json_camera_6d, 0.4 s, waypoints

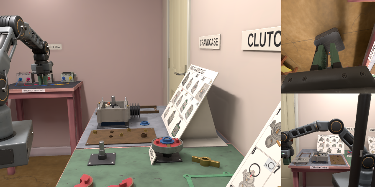R -531 -60 1460, 2 98 18, 100 -3 3, 13. Base. Camera 354, -2 -98 -17
{"arm": {"position": [-0.531, -0.060, 1.460], "rotation": [-0.039, -0.175, 0.984, 0.999, -0.030, 0.034], "gripper": 0.013}, "base": [0.000, 0.000, 0.000]}

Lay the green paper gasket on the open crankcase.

{"arm": {"position": [-0.528, -0.060, 1.459], "rotation": [-0.039, -0.175, 0.984, 0.999, -0.026, 0.035], "gripper": 0.013}, "base": [0.086, -0.005, -0.118]}
